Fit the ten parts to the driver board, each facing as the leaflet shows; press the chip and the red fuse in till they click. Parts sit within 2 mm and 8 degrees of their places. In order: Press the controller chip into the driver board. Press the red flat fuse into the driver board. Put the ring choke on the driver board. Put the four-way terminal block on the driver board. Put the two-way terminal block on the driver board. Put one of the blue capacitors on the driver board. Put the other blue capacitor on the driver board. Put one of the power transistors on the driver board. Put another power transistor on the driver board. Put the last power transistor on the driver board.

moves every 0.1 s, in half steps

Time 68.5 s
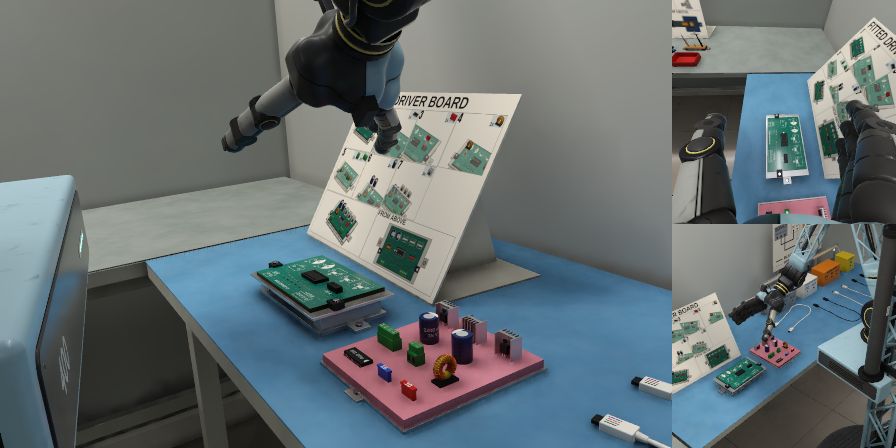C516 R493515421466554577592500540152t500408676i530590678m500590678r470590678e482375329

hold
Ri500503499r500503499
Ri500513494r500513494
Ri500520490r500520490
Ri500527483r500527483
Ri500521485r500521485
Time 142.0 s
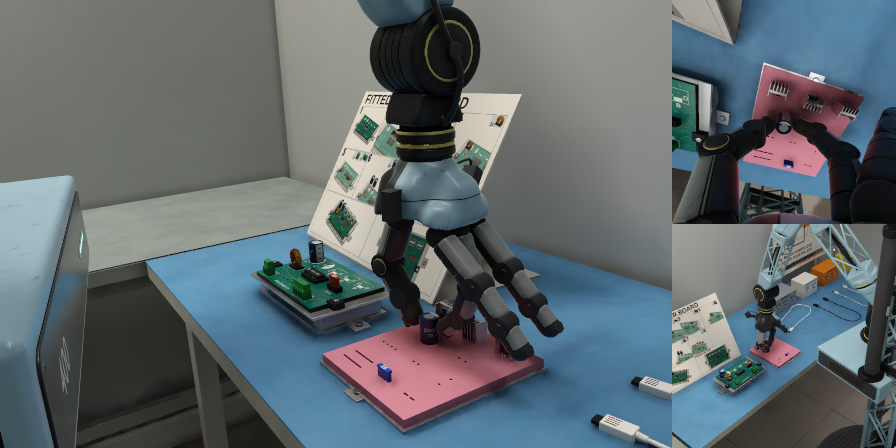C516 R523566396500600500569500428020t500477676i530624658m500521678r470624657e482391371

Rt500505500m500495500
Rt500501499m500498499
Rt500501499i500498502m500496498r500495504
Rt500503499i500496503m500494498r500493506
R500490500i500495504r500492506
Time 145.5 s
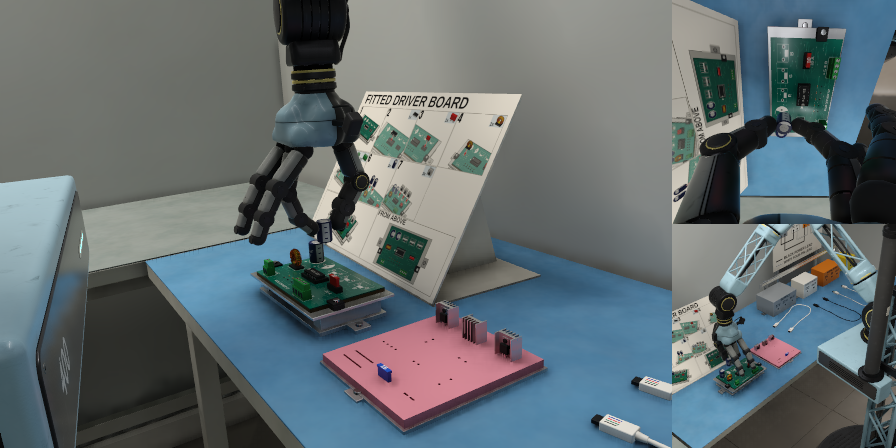C516 R494550447500600499415499447018t500478676i530610667m500520678r470610667e509403363

R498520516502452501500
R500528508502470501500
R499532504502484499500
R498526501501494498500
R498518499500498500500
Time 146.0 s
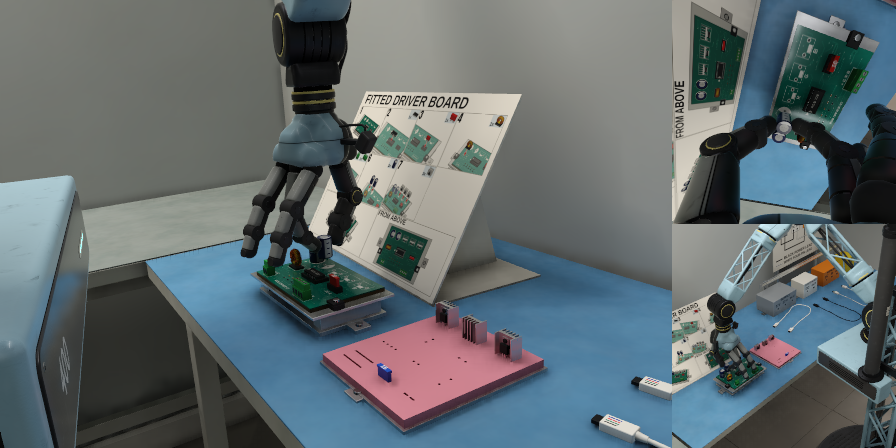C516 R493557448500600499428500431018t500478676i530610667m500520678r470610667e513409366

hold
hold
R500500500
hold
hold
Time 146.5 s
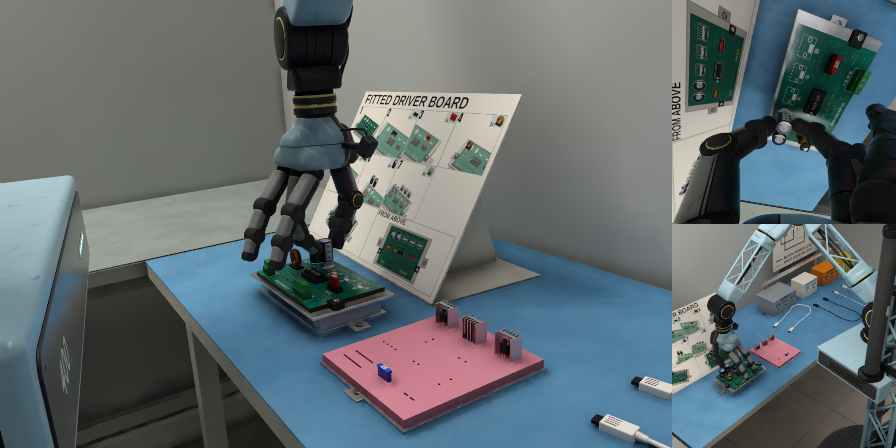C516 R494558448500600500427500431018t500478676i530610667m500520678r470610667e514410367

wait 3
R500502500
R501506498
R501508498
R500508500
hold
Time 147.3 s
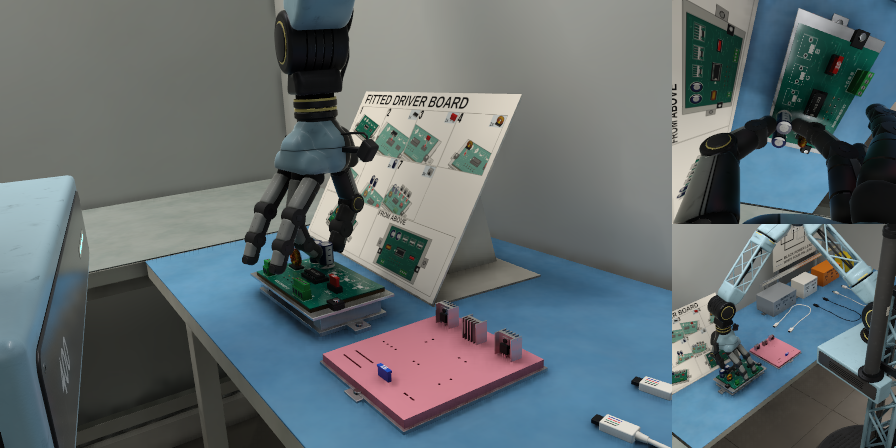C516 R494559448500600500427500431018t500478676i530610667m500520678r470610667e514410367

R500504500
hold
R500504500
R500506500
hold
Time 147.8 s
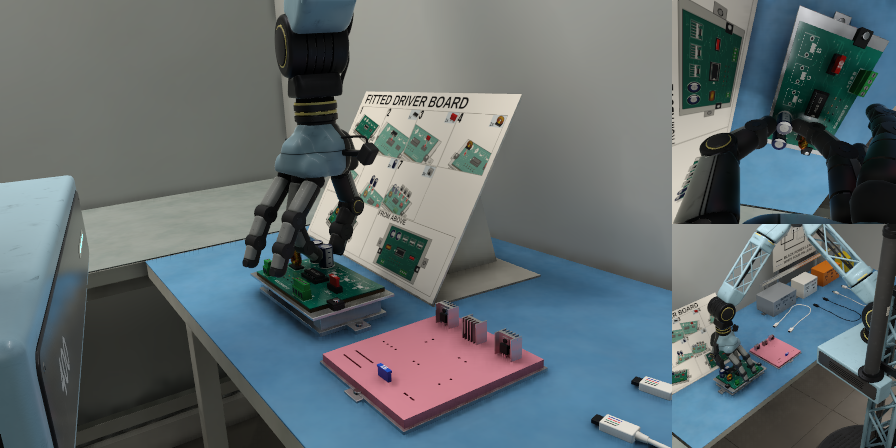C516 R494560448500600500427500431018t500479676i530610667m500520678r470610667e514411368

R500498500
hold
R500500500
hold
hold
hold
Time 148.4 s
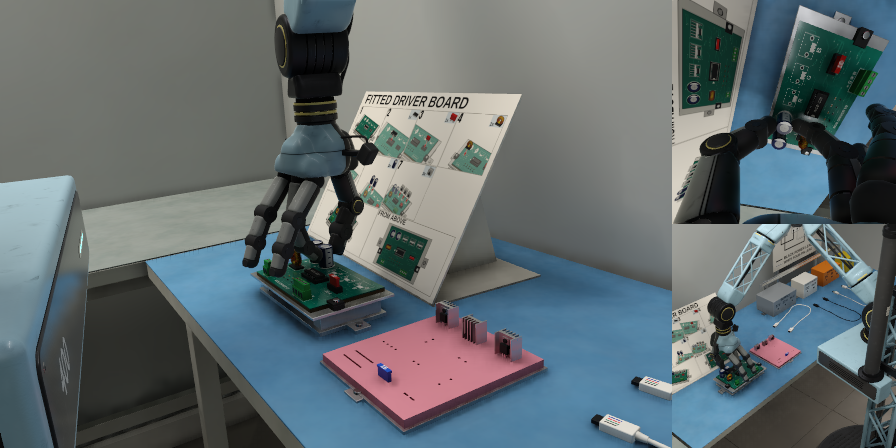C516 R494560448500600500427500431018t500479676i530610667m500520678r470610667e514411368

R501500498t500502499m500496499
Rt500501500m500499500
Rt500499500m500501500
hold
Rt500499500m500501500
Rt500499500m500501500
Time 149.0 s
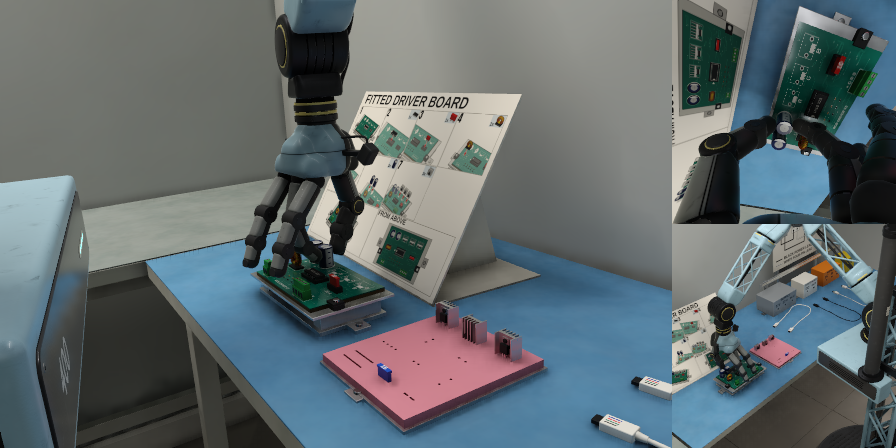C516 R494560448500600500427500431022t500477676i530610667m500522678r470610667e514411368

Rt500498500m500502500
Rm500501500
R500498500i500505497r500505497
R500488500i500508494r500509494
R500476500t500501500i500513490m500498500r500514490
R501456498501502498500i500508494r500509493
R501444498501504498500m500499500r500505495
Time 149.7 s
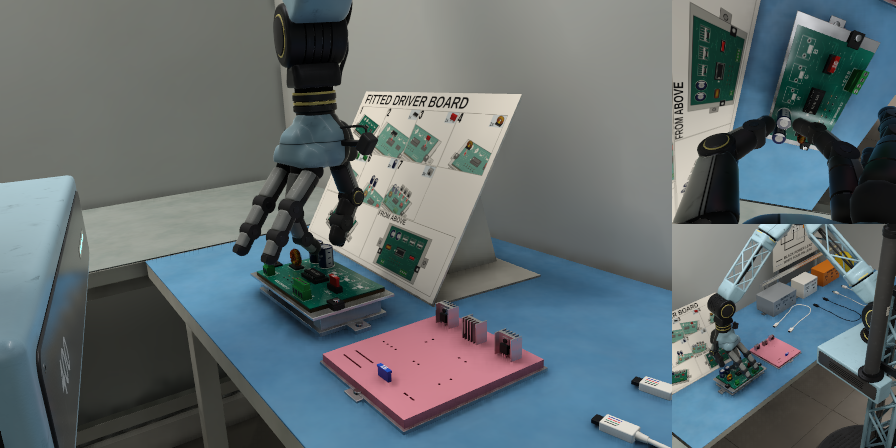C516 R494555448500600500427500432022t500476676i530622659m500521678r470623659e513408365

R500450494500514500500i500503498r500502498
R500466485499528502500
R497484472499550502500
R497494460500568500500
R496498443500586500500
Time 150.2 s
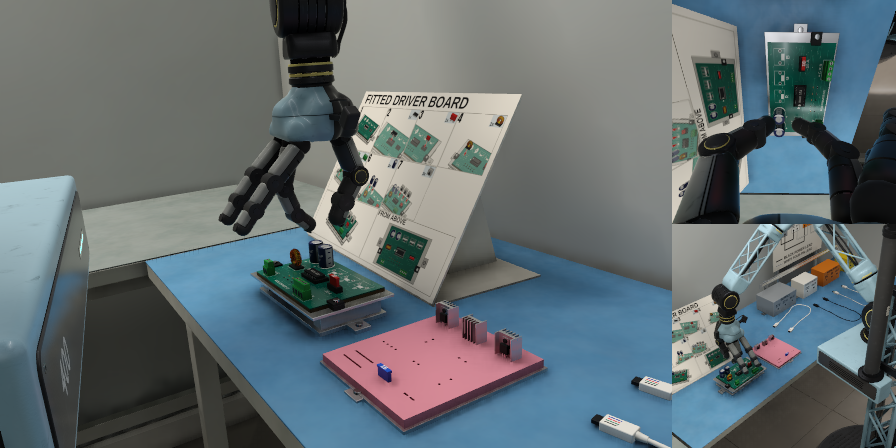C516 R493548443500600500408500460021t500476676i530625657m500521678r470625656e506399360

R499500431498596499500
R505498418498602499500
R508500413500606500500
R519500410500608500500
R530498415499606502500
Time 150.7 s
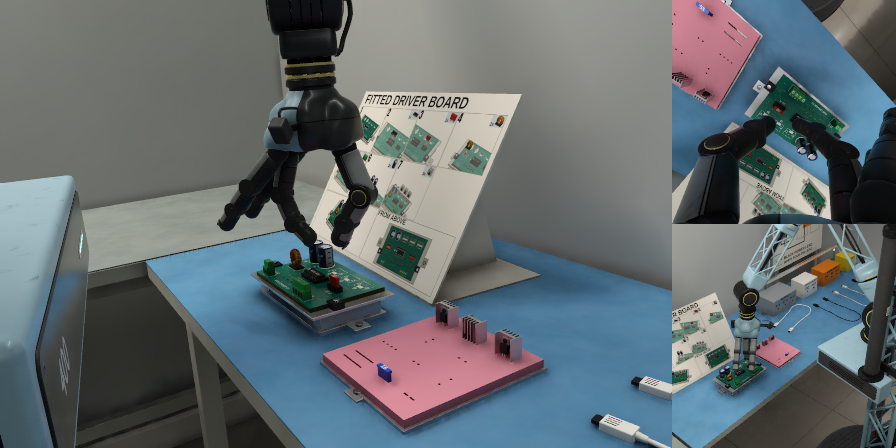C516 R495548422501600500414500551021t500476676i530625657m500521678r470625656e491386353

R545498423499606502500
R558500429498606501500
R570500437498608501500
R582500444498608499500
R591500451498606499500
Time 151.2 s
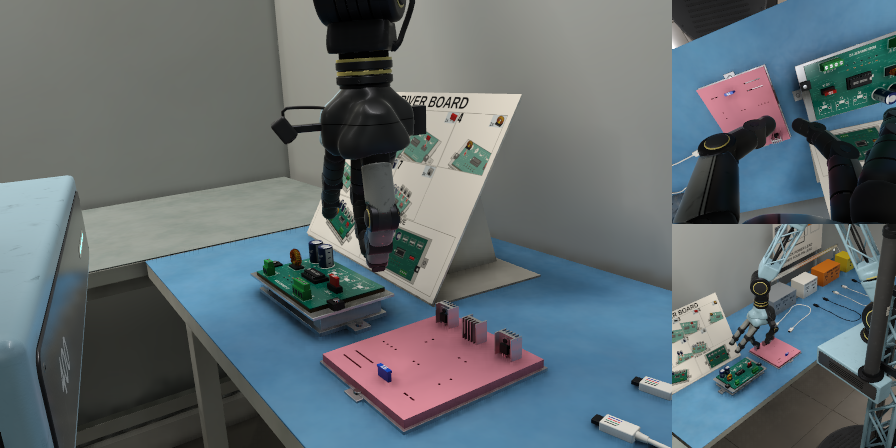C516 R511547404499600500495500600021t500476676i530625657m500521678r470625656e486381347

R593500460498604499500
R588506469498604499500
R576512474498598499500
R557524481499582498500
R541536487501564498500
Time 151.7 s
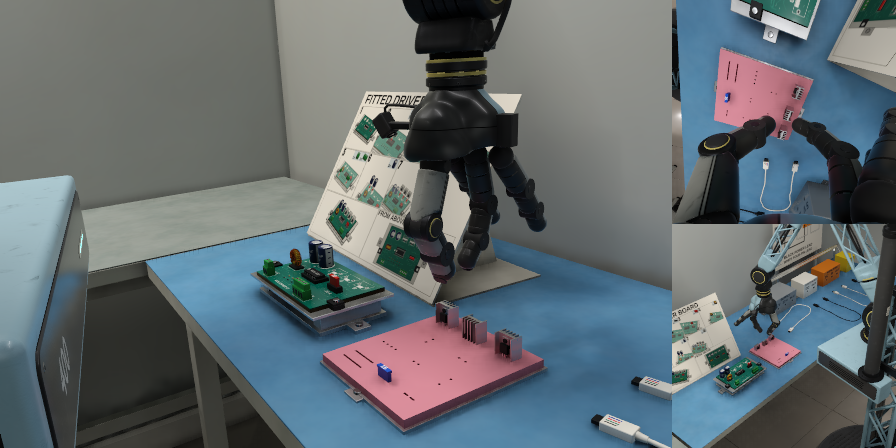C516 R532550396499600500575501566021t500476676i530625657m500521678r470625656e490384350

R524544494501542498500
R514546496500522500500
R504534499498508499500
R502520501
R498508499501500498500
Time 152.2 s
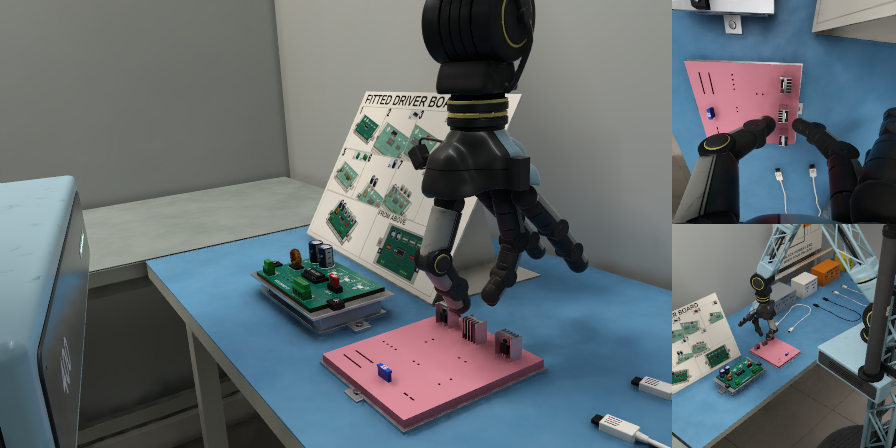C516 R536559395499600499588501548021t500476676i530625657m500521678r470625656e495389356

R499504498
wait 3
R500500500
hold
hold
R499506502
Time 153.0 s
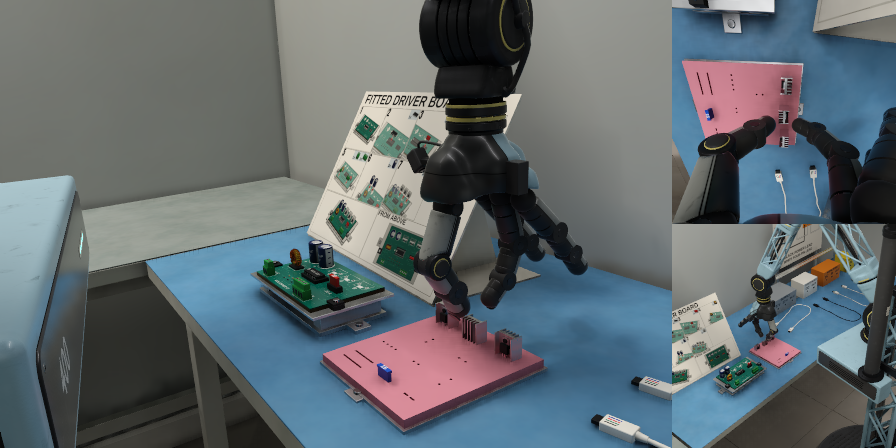C516 R535560395500600500588500548021t500476676i530625657m500521678r470625656e495390356

R499512502500498500500
R499520502
R498524499
R498526499
R500522500
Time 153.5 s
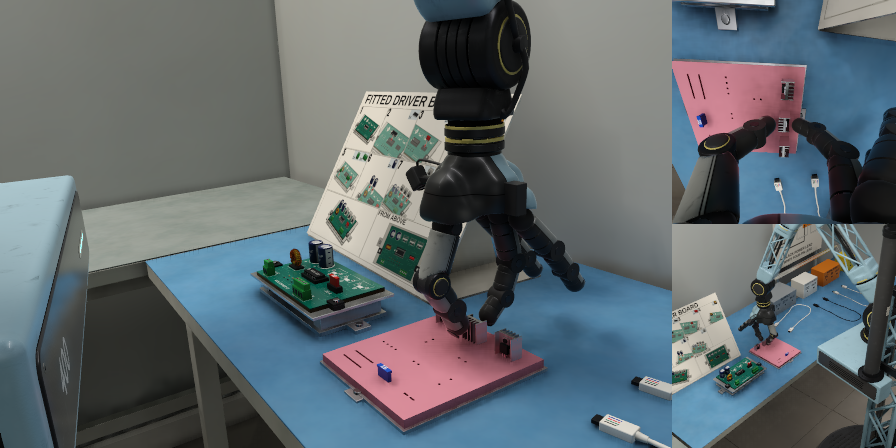C516 R535566395499600500587501549021t500476676i530625657m500521678r470625656e498393359

R500514500
R501508498t500502500m500498500
Rt500505500m500494500
R500502500t500505500
Rt500505500m500494500
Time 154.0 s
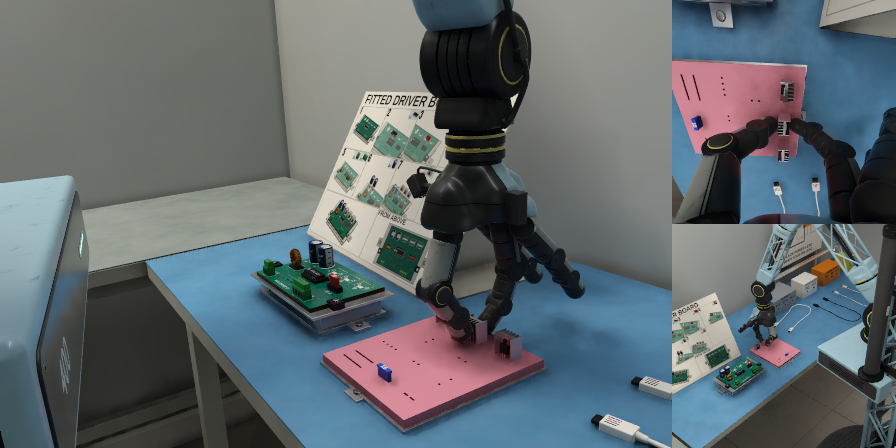C516 R535567395500600500587500549013t500480676i530625657m500517679r470625656e499394360

Rt500501500m500498500
Rt500502499i500496503m500495498r500496503
R500498500i500493506r500493506
R500490500t500504499i500493506m500494498r500493506
R500476500i500493506r500494505
R499454498500498500500i500494505r500493505
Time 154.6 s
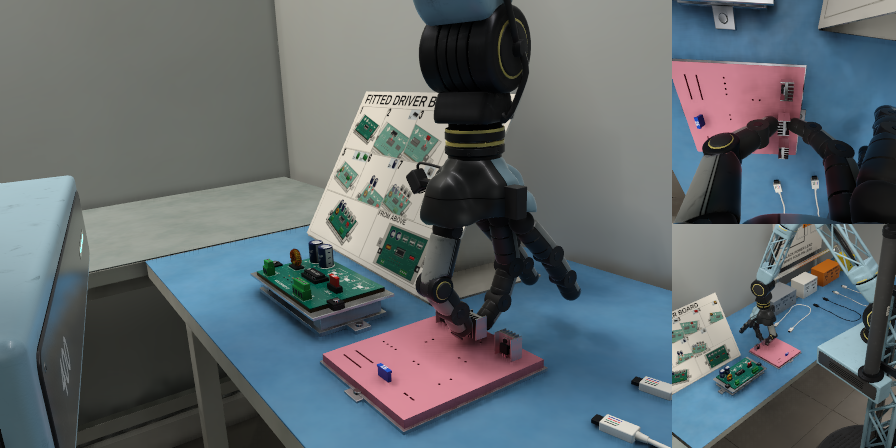C516 R535565395500600500587500549012t500481676i530617663m500516678r470618663e498393359

R498436499500496500500i500496503r500494504
R491436502500484500500i500499500r500495503
R480450505500468500500
R464472509500444500500i500498501
R446488514500424500500
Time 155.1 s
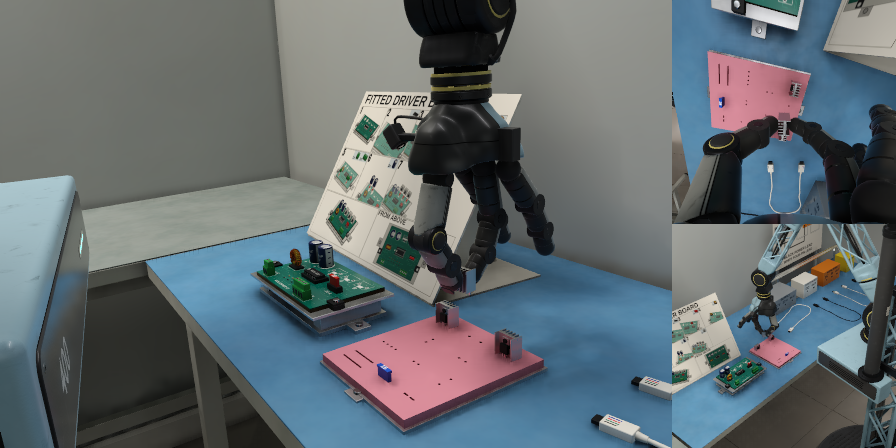C516 R531552396500600500573500568011t500481676i530613666m500516679r470611667e490384350

R428498519499406502500
R414500523499398502500
R410500533500394500500
R409500541500394500500
R417500549500394500500
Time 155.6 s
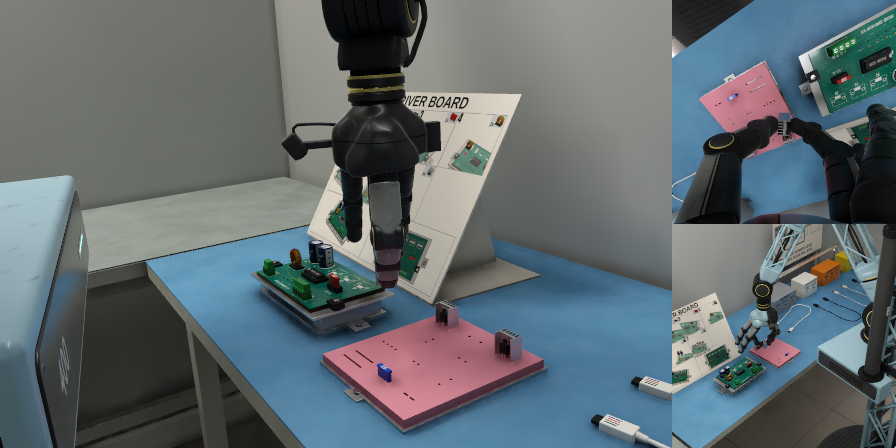C516 R510552404500600500490500599011t500481676i530611667m500516679r470611667e487383349

R432500558499394502500
R449500569499394502500
R464500575499394502500
R479500581501394502500
R491500585501394502500
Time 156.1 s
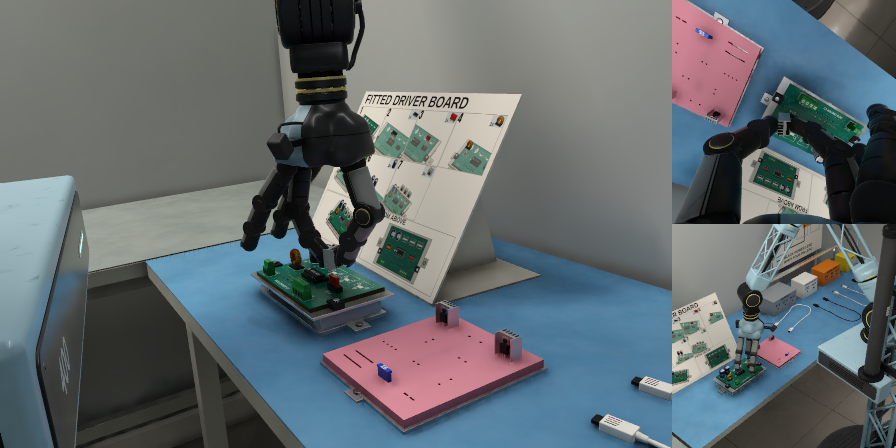C516 R497552421500600499412501547011t500481676i530611667m500516679r470611667e495389355

R500502581502394501500
R504504574502398501500
R506510560502410501500
R508518544502426501500
R504528528502450501500
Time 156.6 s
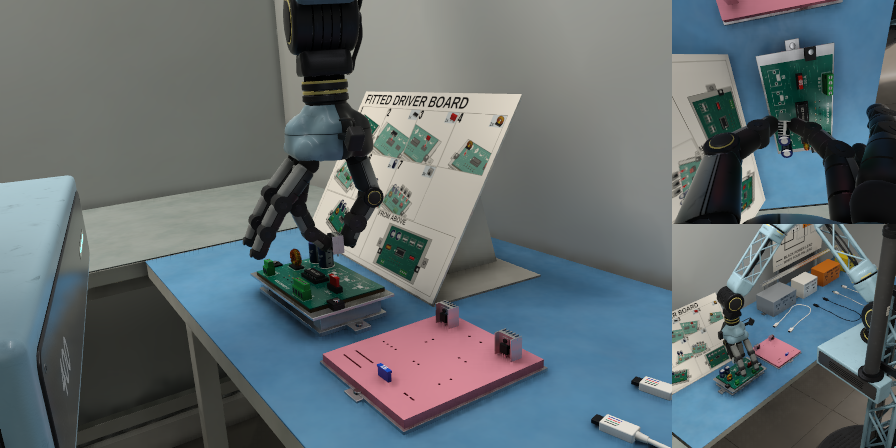C516 R498554439500600499407499464011t500481676i530611667m500516679r470611667e510402360

R502532515502470499500
R501528504
R500518500
R498508499500500500500
hold
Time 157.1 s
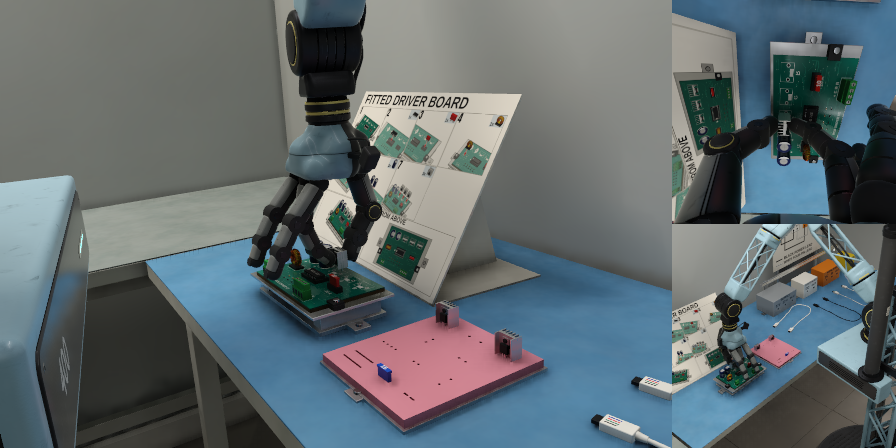C516 R498560441500600500413500451011t500481676i530611667m500516679r470611667e513407363

hold
hold
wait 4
R498502499501500498500
R498504499
R498506499
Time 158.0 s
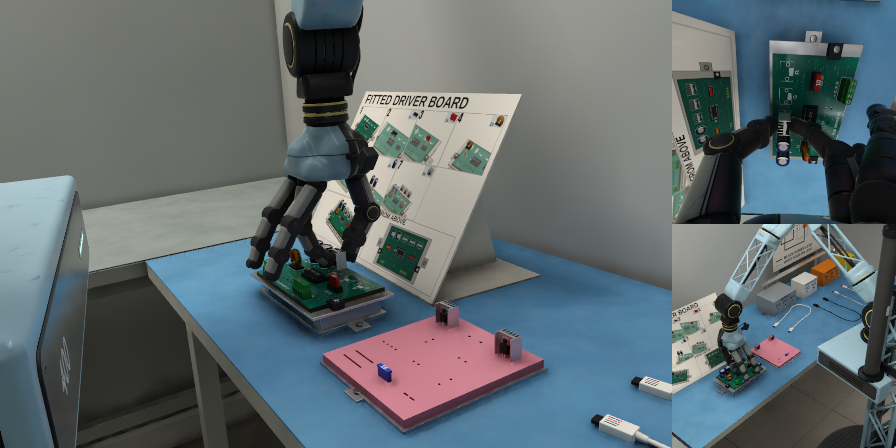C516 R498560441501600500413501451011t500481676i530611667m500516679r470611667e512406364

hold
R501504498
hold
R500504500
R500504500
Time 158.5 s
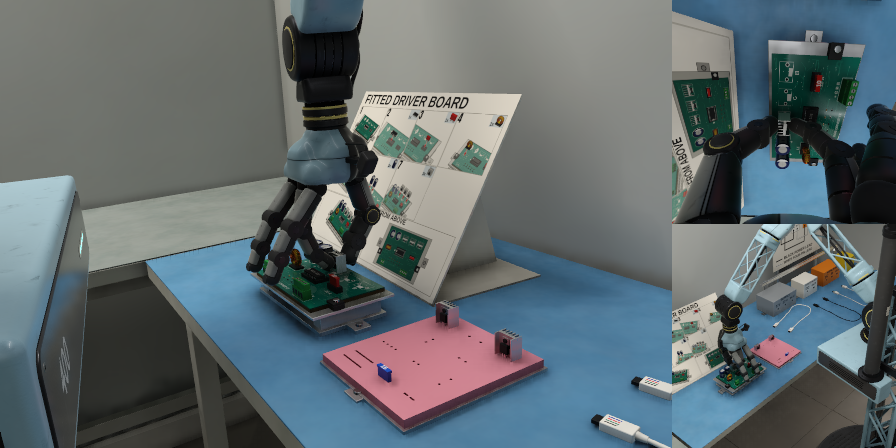C516 R498561441501600500413501451011t500481676i530611667m500516679r470611667e513407365

R500506500
hold
R500500500
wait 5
Ri500499501m500495498
Rt500502499m500498499
Rt500499500i500500499m500501500
Ri500500499
Rt500499500i500501499
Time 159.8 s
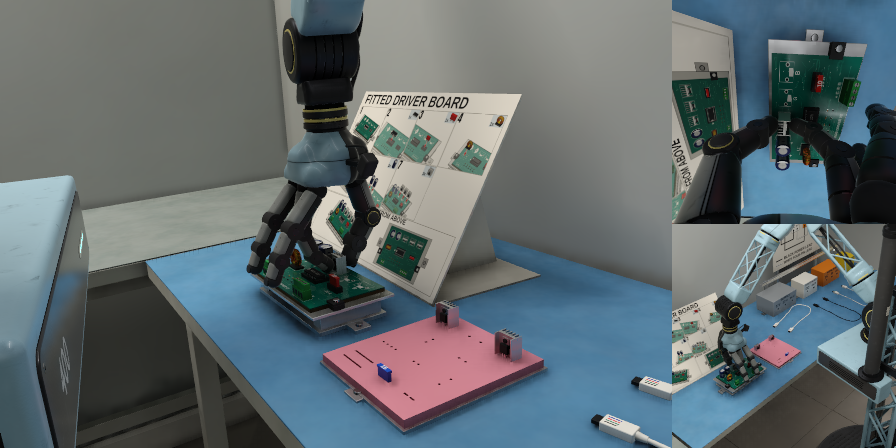C516 R498562441501600500413501451014t500480676i530610667m500517679r470611667e513407365

Rt500499500m500501500
Rt500498500m500502500
Rt500497500m500503500
Rt500498500i500503498r500503498
Ri500508495r500508494
Ri500509493r500510493
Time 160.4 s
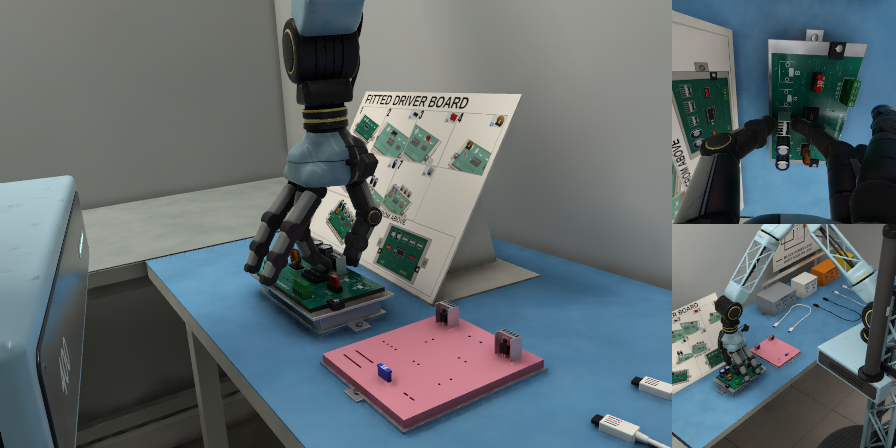C516 R498562441501600500413501451020t500477676i530618663m500520679r470615664e513407365

R500492500t500501499i500508494r500508494
R500482500i500504496m500500499r500506495
R501472498t500497500m500503500r500504497
R501468498t500494500i500505496m500505500r500503498
R501476498500506500500t500495500
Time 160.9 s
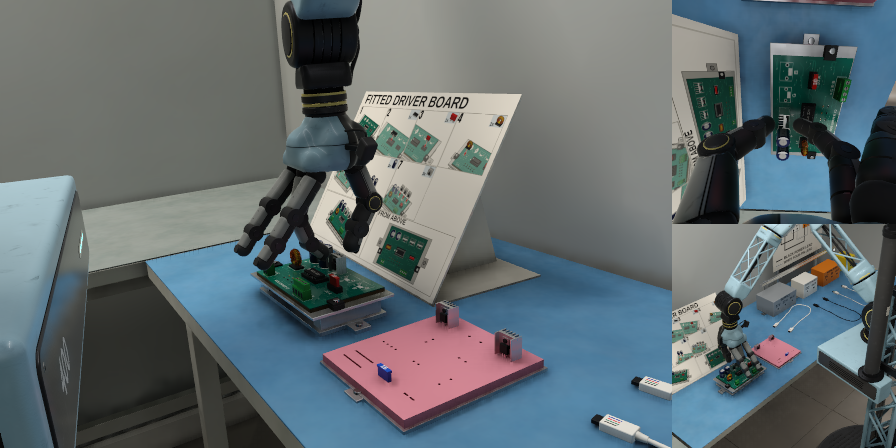C516 R498556441501600500413501452026t500475676i530622659m500523678r470625657e512405362

R499488498500512500500
R498496491500526500500
R499500483500540500500
R499500475500558500500
R499500466500576500500
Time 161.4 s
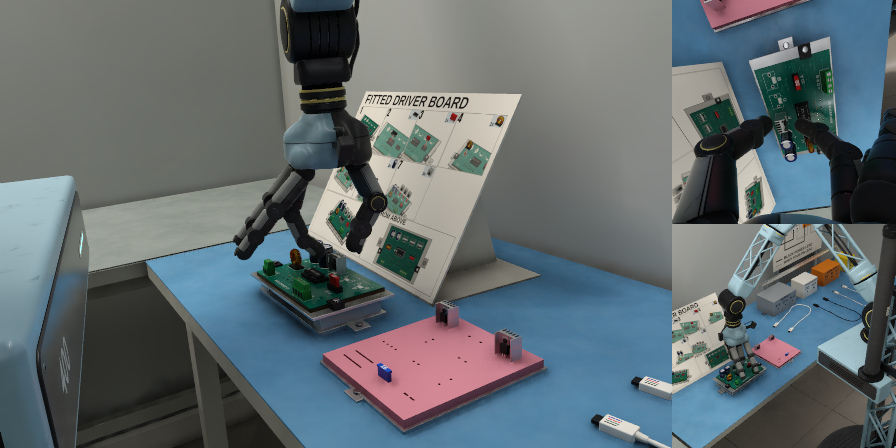C516 R498556437501600500401501486029t500473676i530625657m500525678r470624657e507400362

R497498458500590500500
R500498450500598500500
R502500442500604500500
R504500435500608500500
R507498431500610500500
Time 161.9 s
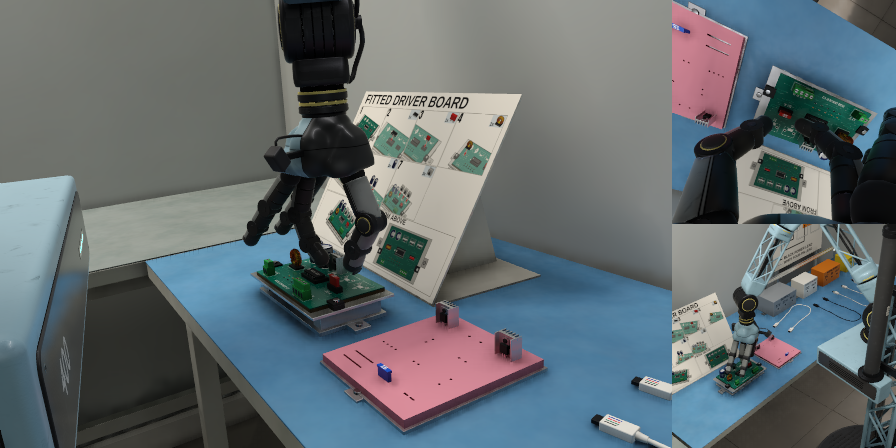C516 R498555422501600500430501571029t500473676i530625657m500525678r470624657e493390360

R512498429499610502500
R520500431499610502500
R525500432498610499500
R532500438498610499500
R539500443500610500500
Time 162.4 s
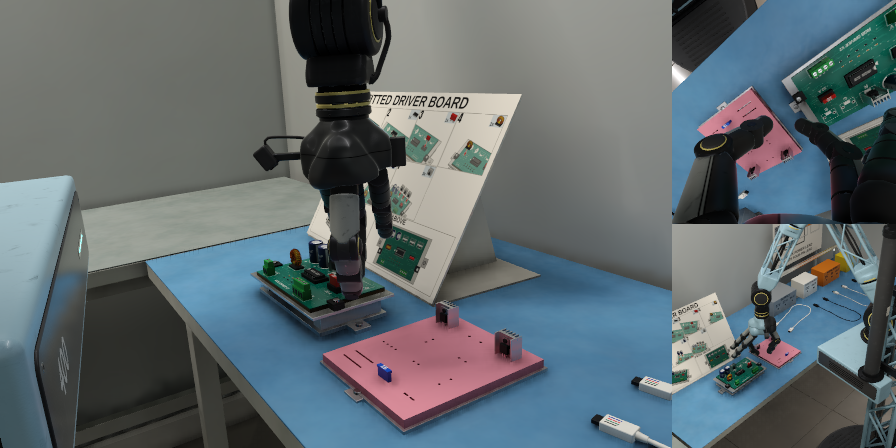C516 R504555405500600500524500597029t500473676i530625657m500525678r470624657e484384356

R549500445500610500500
R554500449498610499500
R561500455498608499500
R568500459500608500500
R572500464500610500500
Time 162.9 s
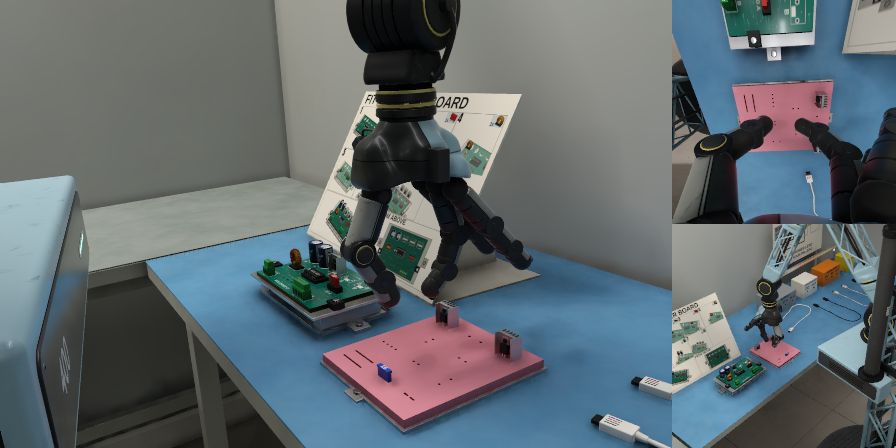C516 R520555393499600500595501531029t500473676i530625657m500525678r470624657e483383355

R572500466498610499500
R568500474498608499500
R563500476498606499500
R555500480499600498500
R546500486499590498500
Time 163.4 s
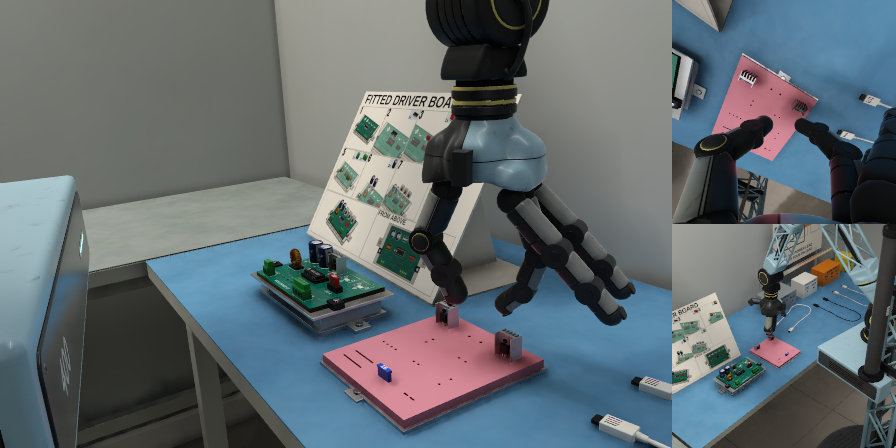C516 R536555386499600500579501439029t500473676i530625657m500525678r470624657e484386360

R536502490499572498500
R527506491500556500500
R516512494500538500500
R509518496500522500500
R502520499498510499500
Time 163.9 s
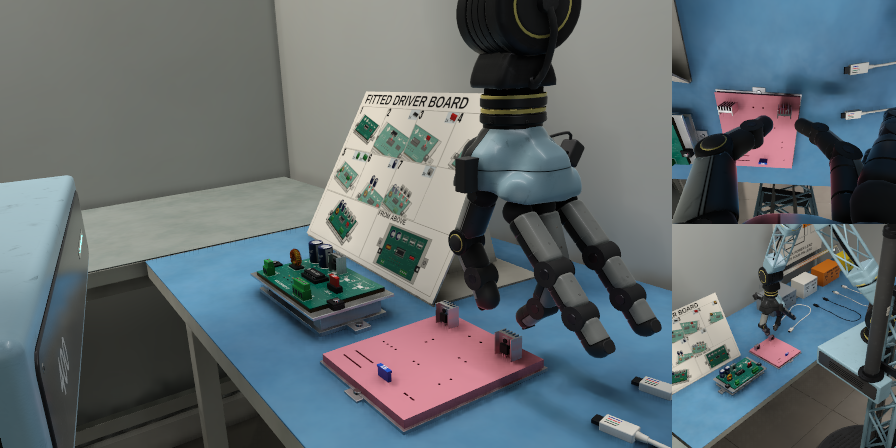C516 R541558385499600500550501413029t500473676i530625657m500525678r470624657e485389365

R502516499
R500506500501500498500
R500502500
hold
hold
hold
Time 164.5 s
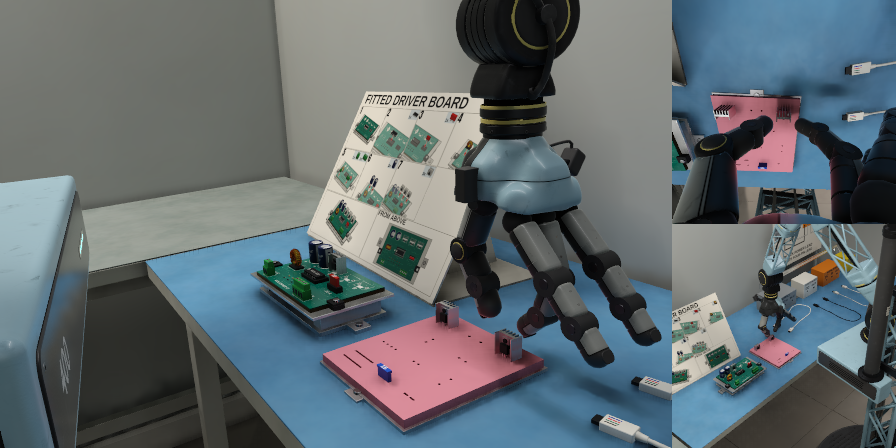C516 R542560385500600500549500413029t500473676i530625657m500525678r470624657e486391366

hold
hold
R500506500
R500512500
R500518500
R500522500
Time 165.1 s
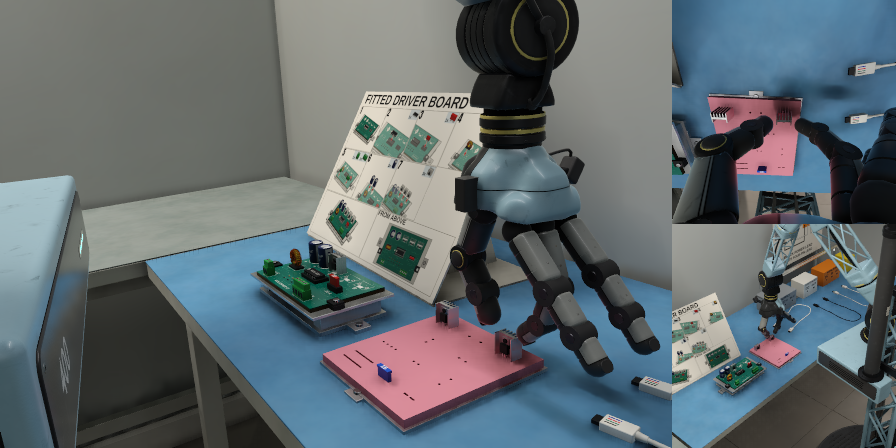C516 R542563385499600500549500413029t500473676i530625657m500525678r470624657e488392367

R501524498
R502520499
R500514500
R500508500t500502500m500497500
R500504500t500505500m500494500
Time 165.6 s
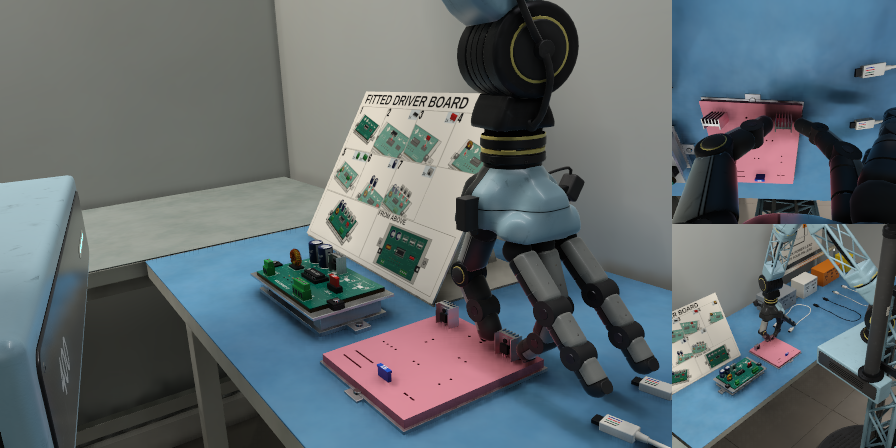C516 R542567385499600500549500413027t500474676i530625657m500524678r470624657e491395369

hold
Rt500505500m500495499
Rt500501500m500498499
Rt500502499i500496503m500494498r500498501
R500498500i500494505r500496503
